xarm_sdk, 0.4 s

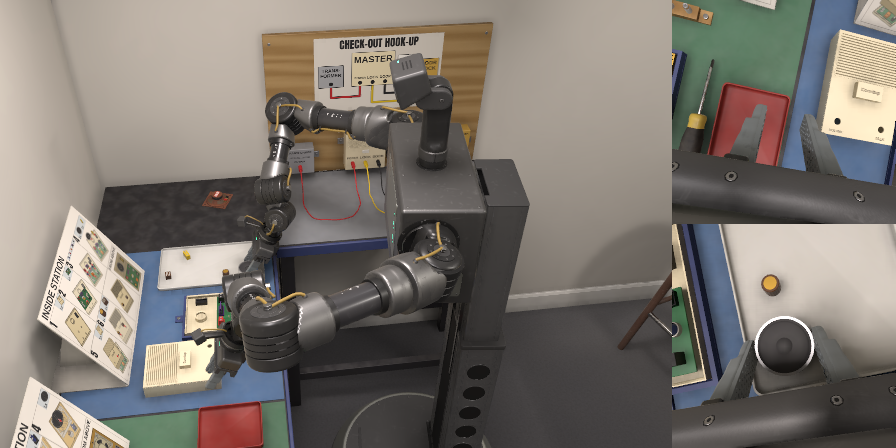R 518 -216 30, 49 5 -87, 10 -100 0, 56. L 546 283 154, 47 6 -88, 13 -99 0, 36. Base. Camera 276 1252 1382, -1 -78 -63, -100 1 0
right.set_servo_cartesian([518.4, -215.6, 30.0, -179.7, -29.7, 5.4])
right.set_gripper_position(435)
left.set_servo_cartesian([546.3, 283.5, 154.2, 179.8, -28.0, 7.4])
left.set_gripper_position(278)
base.move(0.0, 0.0, 0.0)

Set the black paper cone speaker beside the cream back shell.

right.set_servo_cartesian([518.1, -214.6, 48.9, -179.7, -29.7, 5.4])
right.set_gripper_position(351)
left.set_servo_cartesian([546.2, 283.3, 154.3, 179.8, -28.0, 7.4])
